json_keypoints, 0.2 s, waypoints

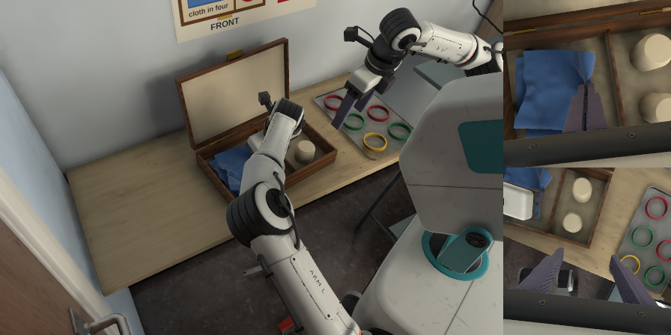R 406 -261 1013, 20 -2 -98, -8 -100 0, 82. L 557 -116 852, 33 -14 -93, -25 -97 5, 4. Base. Camera 133 433 1652, 41 -49 -77, -75 -66 2
{"right": {"points": [381.7, -258.6, 1130.5, 410.5, -209.7, 1013.1, 402.1, -311.3, 1013.0]}, "left": {"points": [516.9, -99.6, 964.3, 553.9, -127.3, 852.9, 559.9, -104.4, 851.8]}, "base": [0.0, 0.0, 0.000]}

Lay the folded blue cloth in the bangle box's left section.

{"right": {"points": [382.2, -257.7, 1130.3, 410.9, -209.1, 1012.7, 402.2, -310.6, 1012.8]}, "left": {"points": [517.3, -99.4, 964.0, 552.3, -132.8, 852.7, 561.7, -98.2, 851.1]}}
